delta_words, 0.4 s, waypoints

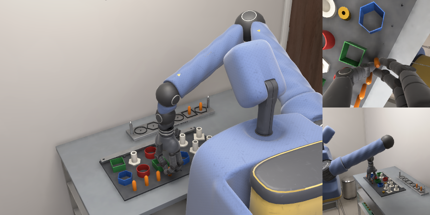R -24 971 1167, -1 100 0, 75 0 -66, 0, tips 0 -13 175, 15 16 178, -15 1 174. Base. Camera 1822, -3 50 87, 100 6 0

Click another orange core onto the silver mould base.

R up 8t500524487i500470486m500487493
